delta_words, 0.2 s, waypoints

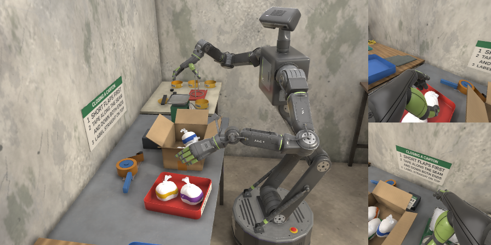R -18 602 1770, -2 91 -40, -99 4 13, 96, tips 15 -31 112, 21 124 113, 4 124 113, -12 125 110, -29 121 89. L -25 737 1157, -54 69 48, 76 17 63, 62, tips 15 -13 125, 21 -103 125, 4 -78 125, -13 -83 122, -28 -77 109. Base. Camera 959, -2 45 89, 100 5 0

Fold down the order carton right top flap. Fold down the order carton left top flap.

R right 5 up 1 near 7 ccw 9 tipright 1t500500500i500500500m500500500r500500500l500500500 L left 2 down 5 away 4 tipaway 1 cw 3 tipleft 1 close 5t500498500i500499500m500505500r500505500l500505500 B500500500
